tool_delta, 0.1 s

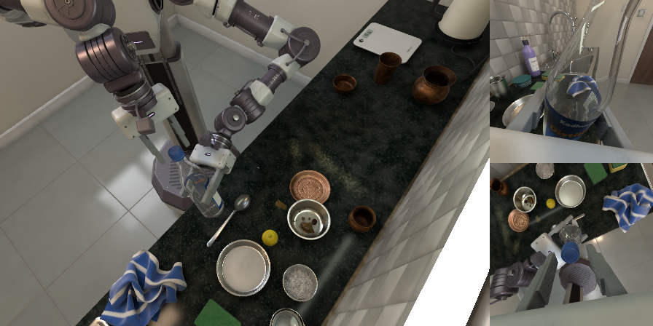R -195 504 328, 22 95 -22, -78 4 -63, 52. L -176 634 272, -39 16 -91, -86 29 42, 63. Camera 791, -7 86 50, 100 8 0

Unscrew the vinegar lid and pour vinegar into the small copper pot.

R500500499500500500500 L501500499500500500490
